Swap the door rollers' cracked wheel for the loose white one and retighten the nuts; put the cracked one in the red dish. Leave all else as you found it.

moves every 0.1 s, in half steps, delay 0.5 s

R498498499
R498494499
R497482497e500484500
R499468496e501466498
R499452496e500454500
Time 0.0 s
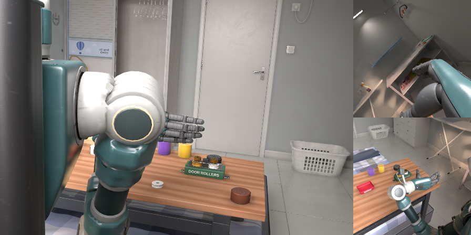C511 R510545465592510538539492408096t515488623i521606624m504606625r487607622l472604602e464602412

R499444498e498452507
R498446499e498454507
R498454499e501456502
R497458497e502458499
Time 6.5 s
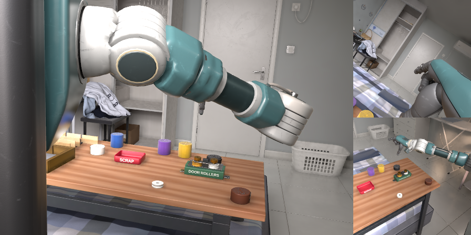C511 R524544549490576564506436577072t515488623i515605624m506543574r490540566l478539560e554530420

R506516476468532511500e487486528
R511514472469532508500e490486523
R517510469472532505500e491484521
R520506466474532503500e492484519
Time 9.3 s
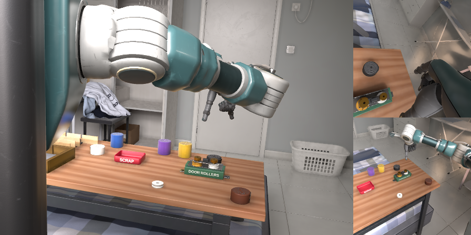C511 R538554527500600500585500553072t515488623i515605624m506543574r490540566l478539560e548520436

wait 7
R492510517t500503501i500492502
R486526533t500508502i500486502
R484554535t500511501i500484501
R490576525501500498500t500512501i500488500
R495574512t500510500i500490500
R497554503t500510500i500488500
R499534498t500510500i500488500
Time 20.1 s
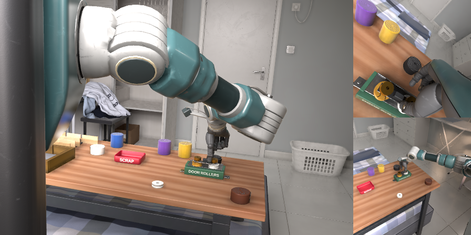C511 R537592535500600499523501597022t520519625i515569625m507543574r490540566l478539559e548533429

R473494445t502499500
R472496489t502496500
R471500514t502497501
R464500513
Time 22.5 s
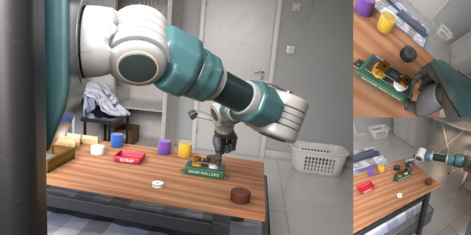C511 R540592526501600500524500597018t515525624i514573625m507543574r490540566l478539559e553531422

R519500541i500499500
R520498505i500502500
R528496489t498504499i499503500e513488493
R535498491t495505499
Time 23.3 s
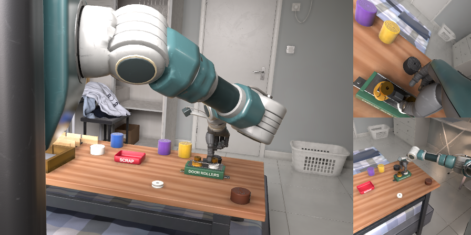C511 R537592535500600499523501597022t520519625i516569625m507543574r490540566l478539559e548533429

R490496463t502499500
Rt502496501
hold
hold
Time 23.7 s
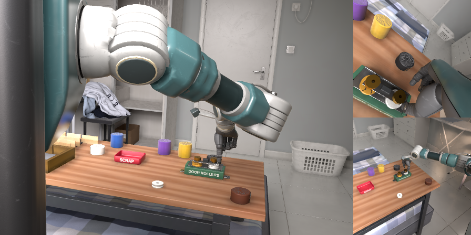C511 R544592535500600500523500597018t513524624i515570625m507543574r490540566l478539559e550532427

hold
R498496492
R494496477
R487498464
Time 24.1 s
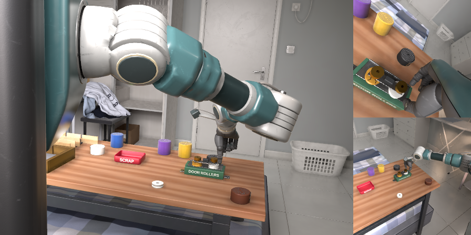C511 R543592530500600500523500597018t514524624i515570625m507543574r490540566l478539559e552531424

R482498478
R478498502
R471498516
R466500513i501498500
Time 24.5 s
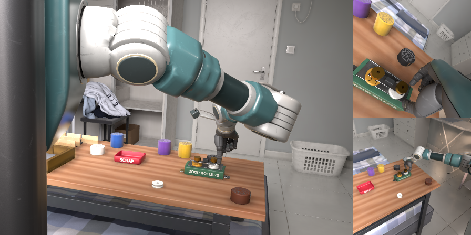C511 R543592529500600500523500597019t515523624i515570625m507543574r490540566l478539559e553530423

R465500501
R471500499i502493500
R492500525500500500500i501493499
R510500553i500494499
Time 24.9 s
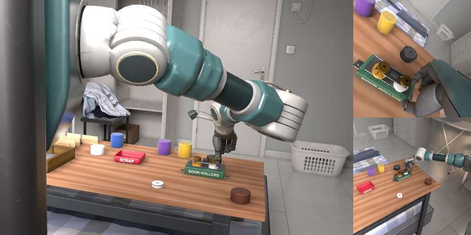C511 R540592526500600500524500597020t515523624i514573625m507543574r490540566l478539559e553531422

R517498541i500499500
R519498508i499502500
R528496489
R534498489t496504499
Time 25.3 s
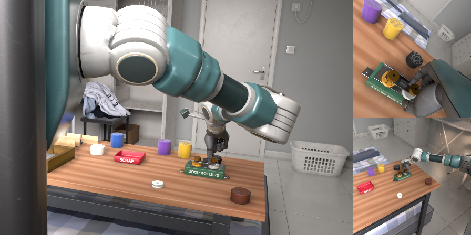C511 R534592529500600500523500597019t515523624i515571626m507543574r490540566l478539559e550533425

R539498498t492504499
R538498494t489505500
R525498460t484507499
R510498427t481509499
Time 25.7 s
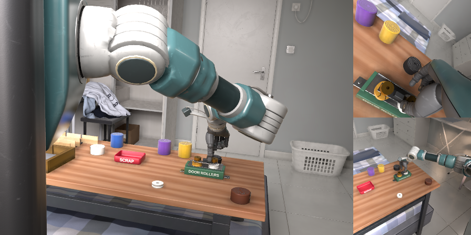C511 R536592535500600500523500597021t520521625i515569625m507543574r490540566l478539559e548533429

R495498443t481509498
R474498486t498501500
R464498513t504498501
R464500513e488504518
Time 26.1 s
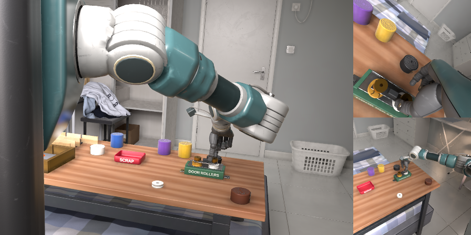C511 R539592535499600500523500597024t530518625i515570625m507543574r490540566l478539559e550532426

R462498504
R463498501i502495500
R484498527i502492500
R507498552i502492500
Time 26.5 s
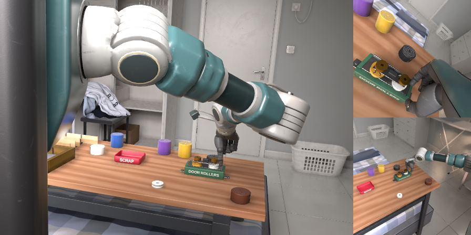C511 R541592526500600500524500597016t510526624i514571625m507543574r490540566l478539559e553531422

R518500539i500498500
R520500507i500501500
R528498489i499502500
R534500489
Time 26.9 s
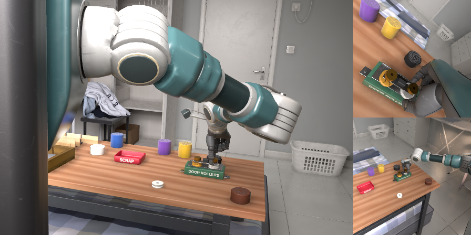C511 R534592529500600500523500597019t514524625i515573625m507543574r490540566l478539559e550532426

R538500496t493505499
R538500494
R525500460t488508499
R508500428t484510498
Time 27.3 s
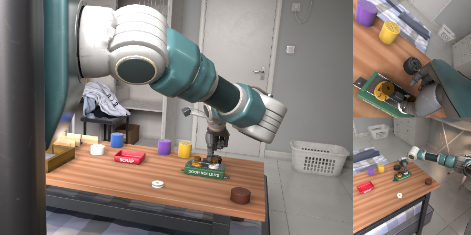C511 R536592535499600500523500597022t519520625i516570626m507543574r490540566l478539559e548533429

R492498446t484510498
R472496489t497501500
R466498513t501497501
R466500511
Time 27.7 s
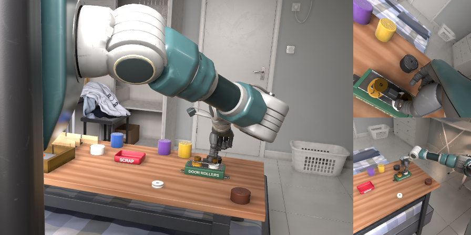C511 R540592534499600500523500597025t529517625i515570626m507543574r490540566l478539559e550532426

R462498504
R461498500t501499500
R478498510i502492499
R501500520i502493499
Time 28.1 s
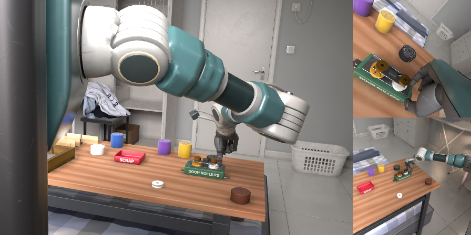C511 R541592526500600500524500597016t512526624i514571626m507543574r490540566l478539559e553531422

R521500517i500498499
R528498503
R519496495i499501500
R507498494i500501501
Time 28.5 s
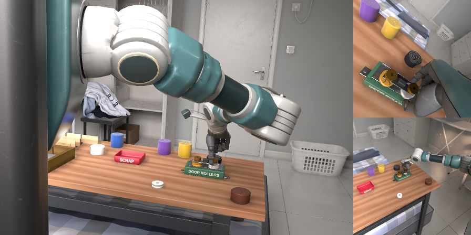C511 R533592528500600500523500597020t514523624i515573626m507543574r490540566l478539559e551533425

hold
hold
Rt501503500i500497500
Rt501505500i500494500
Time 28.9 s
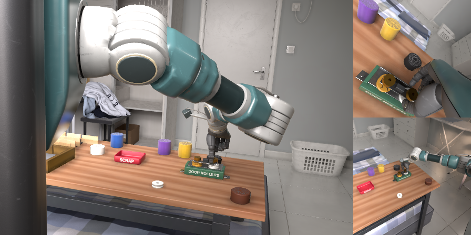C511 R538592531500600500523500597018t515523624i515569625m507543574r490540566l478539559e550533425

Rt500505500
Rt500504500i500494500
Rt500499500i500494500
Rt500501499i500497499
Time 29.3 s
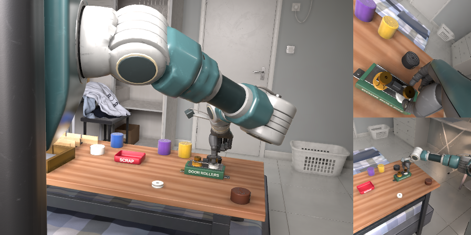C511 R538592531500600500523500597018t515524624i515570626m507543574r490540566l478539559e550533425

Rt501508498i501492497m500500499r500500499l501500499
Rt501515496i502487495m500500497r500500497l501500497
R497498497500496500500t501517496i502485495e503492503
R497496497500472500500m500500497r500500497e509480502
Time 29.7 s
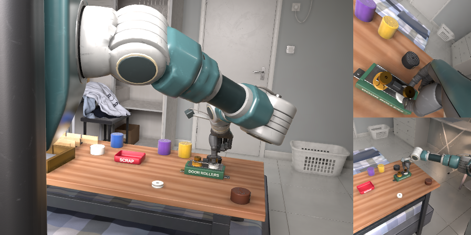C511 R538592531500600500523500597013t515526625i515564626m507543574r490540566l478539559e550533425

R499496496500444500500m500500497r500500497l501500498
R498496499502430499500i503485495m500500497l501500498
R498496499502428499500t499514496i503484495m500500497r500500497l500500498
R498496499502428499500t496514496m500500497r500500497l500500498
R496496499500430500500t493514496m500500497l500500498
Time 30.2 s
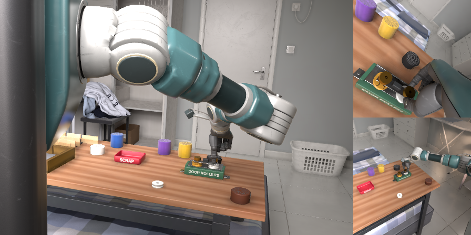C511 R538592531500600500520500598010t515528624i515563625m507543572r490540563l479539557e551531425

R493494498500454500500t491514496m500500497r500501497l500501498
R489490497
R495490495502496499500m500501497l500501499
hold
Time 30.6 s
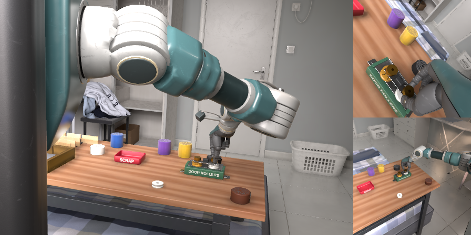C511 R539592531500600500472500596009t522529624i515564625m507544568r490540561l479540555e550530427

Rt496515495r500501499l500501499
hold
Rt502515496r500501499
hold
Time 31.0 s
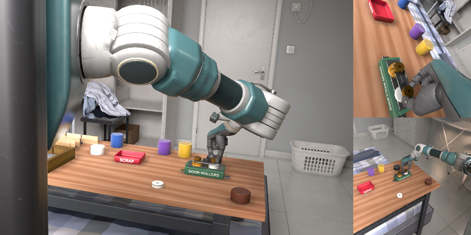C511 R538592531500600500448500586010t517528625i515563625m507544565r490541557l478540552e548531430

R499502496t505514496r499502499
R499502496
R499500496
hold
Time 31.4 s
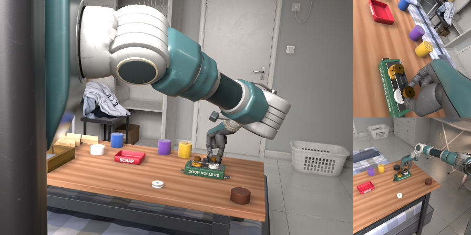C511 R538591531500600501448499585010t511529624i516563625m507545563r490541557l478541551e548531430

hold
R499486496500502500500
R498474494500506500500
R497468480500516500500
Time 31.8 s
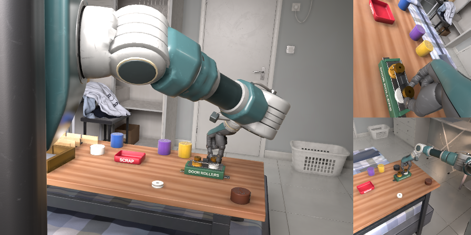C511 R538591531500600500448500585010t514529624i516563625m507545563r490543556l478542551e548531430

R491470465500528500500
R488480454500534500500
R486488446500536500500
R485496444498538501500
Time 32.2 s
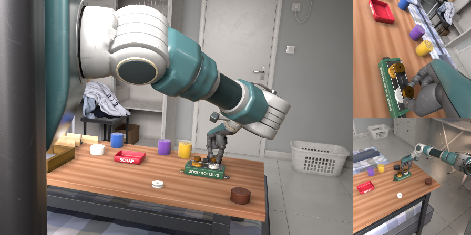C511 R538590531500600500449500586010t514529624i516563625m507545563r489543556l478542551e549530429

R484504446498538501500
R486520454499538502500
R488536464501540502500
R492548477500540500500
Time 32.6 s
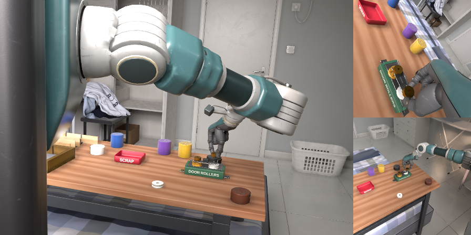C511 R537585524500600500467500594010t514529624i516563625m507545563r489543556l478542551e557524418

R495550487500538500500
R497544495500532500500
R499538496500524500500
R499534496500514500500t503515496
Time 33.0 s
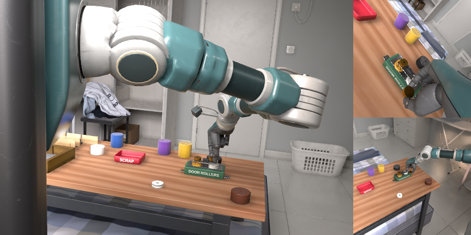C511 R535588514500600500494500600010t514529624i516563625m507545563r489543556l478542551e561521411

R499530496e493512506
R498516499e496504507
hold
R498498499
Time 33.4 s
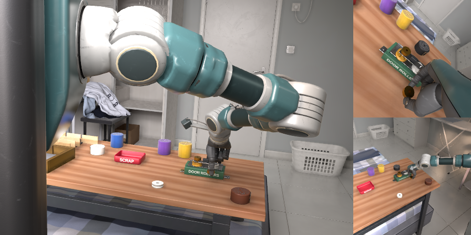C511 R534598512500600500519500598010t514529624i516563625m507545563r489543556l478542551e559527412

hold
hold
hold
hold
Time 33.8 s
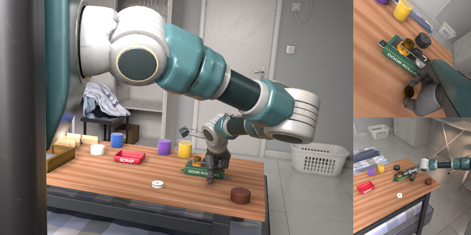C511 R534603511500600500523500597011t516528624i516563625m507545563r489543556l478542551e558529413

R498496499
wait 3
R498500499
R498504499
R498506499
R499508496
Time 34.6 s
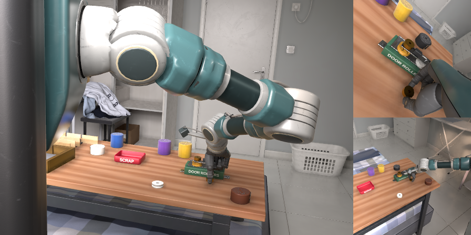C511 R534603512500600500523500597011t516528624i516563625m507545563r489543556l478542551e558529413

R499508496
R499508498
R498498499
hold
R499498498
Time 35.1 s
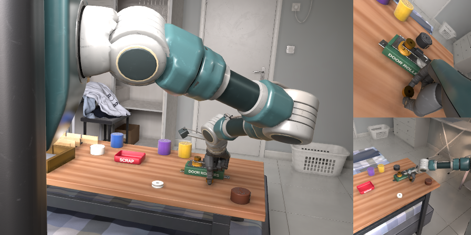C511 R534604512500600500523500597011t516528624i516563625m507545563r489543556l478542551e558529413

hold
hold
hold
Rt501509498i501492498
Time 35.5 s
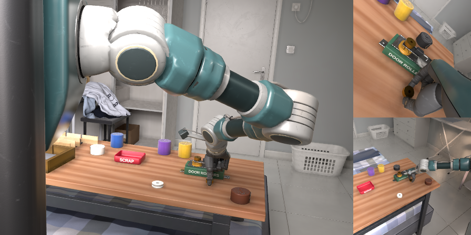C511 R534604512500600500523500597011t516528624i516563625m507545563r489543556l478542551e558529413

Rt500501500i500499500
Rt500499500i500501500
Rt500498500i500501500
Rt500498500i500502500
Rt500498500i500502500
Rt500494500i500507500m500499504r500499502l500499501
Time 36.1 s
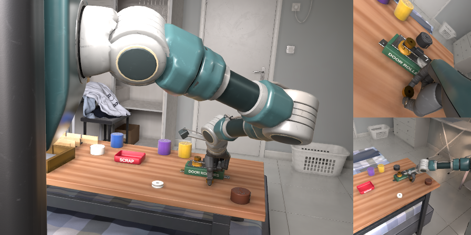C511 R534604512500600500523500597011t516528624i516563625m507545563r489543556l478542551e558529413

Rt500496500m500499506r500498506l500499503
Ri499505500r500499504
Rm499500506r501497504l501499506
Rm499500506r501498504
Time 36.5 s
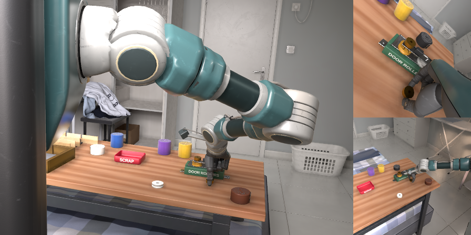C511 R534604512500600500523500597015t516525625i516566626m507545563r489543556l478542551e558529413

Rl500500503
R498488499500502500500r500500502l500500502
R497470497500506500500r500500502
R498450499500512500500r499501502l501499502
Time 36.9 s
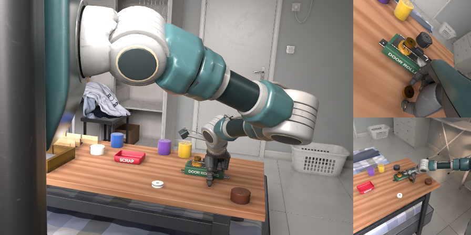C511 R534604512500600500523500597021t515521624i515572626m507543569r490541561l478540555e558529413

R498440501500522500500
R495438503500532500500
R490440511500536500500
R487448522500536500500
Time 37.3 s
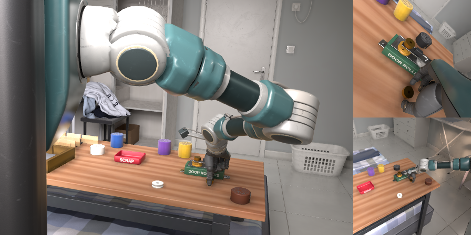C511 R534602511500600500524500597022t515521624i515573626m506543574r491539564l478540559e558528413

R481462536499536498500
R477478545499536498500
R472492553500536500500
R473500555500536500500
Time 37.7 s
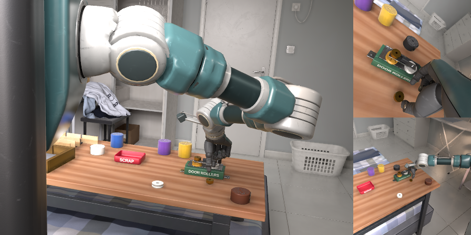C511 R533590513499600500544500590022t515521625i515573626m506543574r490540566l479539560e558527415

R473504555500536500500
R476510550499534498500
R481520538499530498500
R487528522502524499500e457508534
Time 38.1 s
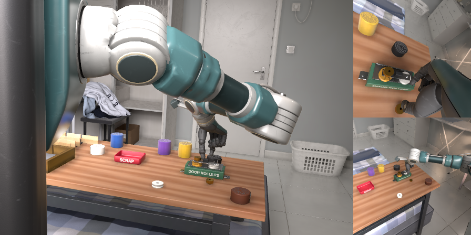C511 R529584522500600500566500575022t515521625i515573626m506543574r490540566l479539560e549534426

R494534508
R498530501502504499500
hold
hold
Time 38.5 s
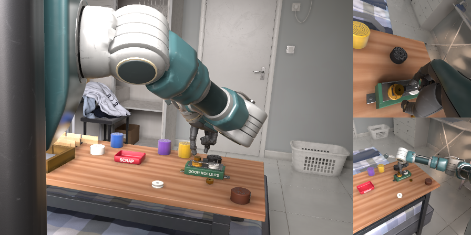C511 R524587533500600499582501557022t515521625i515573626m506543574r490540566l479539560e535538440

hold
hold
Rt500503500i500497500
Rt500505500i500494500
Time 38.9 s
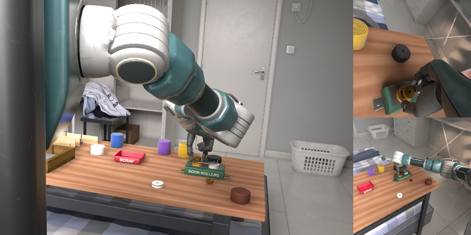C511 R524593534500600500585500552022t515521625i515573626m506543574r490540566l479539560e532540441

Rt500505500
Rt500505500i500494500
Rt499504500i500494500
Rt499504500i500494500
Rt499500500
Rt501511497i502487496m500500499r500500499l500500499
Rt502524491i504476490m500500497r500500497l500500497
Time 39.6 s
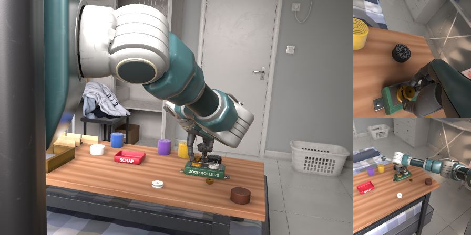C511 R524593534500600500585500552015t516526624i515568626m506543574r490540566l479539560e532540441

Rt504534486i506467484l501500497
R497498497500496500500m500500497r500500497
R497498497500470500500t503534486m500500497r500500497l501501497
R498498499500440500500t504533486m500500497
R499498496500422500500m500500497r500500497
